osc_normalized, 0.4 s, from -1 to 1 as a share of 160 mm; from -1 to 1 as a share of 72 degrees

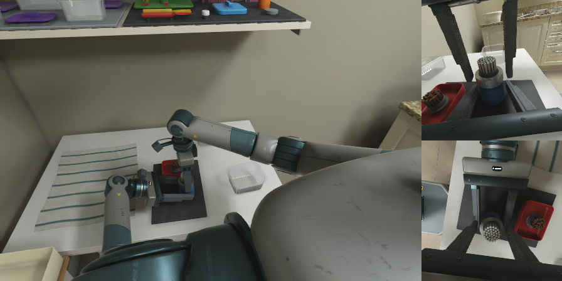R 610 143 84, 0 0 -100, 100 2 0, 74. L 610 140 35, 8 -92 -37, -100 -9 0, 72. Camera 10 206 762, 75 -20 -63, -25 -97 1

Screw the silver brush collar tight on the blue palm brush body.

[-0.101, -0.072, 0.350, 0.000, 0.000, 0.000, -0.37, -0.026, 0.335, 0.251, 0.000, 0.000, 0.000, -0.36]
